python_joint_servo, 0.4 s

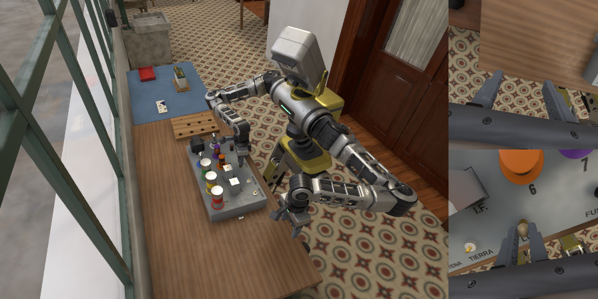R joints 71 24 -86 123 -107 96 112, 298 -37 95, 0 0 -100, -26 -97 0, 16. L joints 117 91 -107 119 -86 99 25, 324 403 208, 1 0 -100, -6 -100 0, 60. Torso joints 437. Base. Camera 697 768 1020, -27 -68 -69, -92 38 -2
right.servo_j([1.231, 0.419, -1.497, 2.139, -1.868, 1.677, 1.954])
right.gripper.move(0.016)
left.servo_j([2.034, 1.596, -1.863, 2.083, -1.499, 1.721, 0.435])
left.gripper.move(0.060)
torso.move(0.437)
base.move(0.000, 0.000, 0.000)

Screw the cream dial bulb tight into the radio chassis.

right.servo_j([1.203, 0.415, -1.473, 2.136, -1.884, 1.700, 2.350])
right.gripper.move(0.013)
left.servo_j([2.032, 1.597, -1.865, 2.084, -1.501, 1.718, 0.434])
torso.move(0.438)
